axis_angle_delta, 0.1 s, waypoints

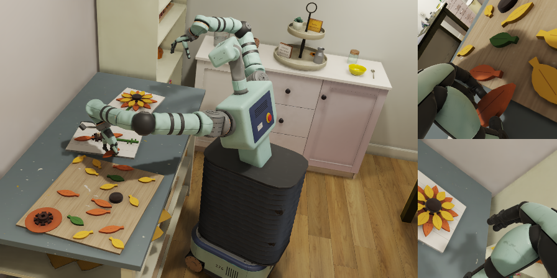R 516 -111 299, 0 0 -100, 100 0 0, 81, tips 13 -10 103, 18 89 104, 3 90 105. L 479 471 33, -2 0 -100, 99 -16 -2, 17, tips 14 -18 90, 14 -59 91, 5 -37 56. Base. Camera -542 1630 1173, 36 -75 -56, -86 -49 10

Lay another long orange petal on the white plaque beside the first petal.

right position: 0.0 -0.1 0.0; rotation: 0.74 -0.66 -0.11 0.3; thumb: 0.0 0.0 0.0
left position: 6.1 -2.3 0.9; rotation: -0.01 -0.01 -1.00 21.0; gripper: 1.5; thumb: 0.0 0.0 -0.1; index: 0.0 0.4 0.0; middle: 0.0 0.0 0.0
base: 0.1 -0.1 0.0
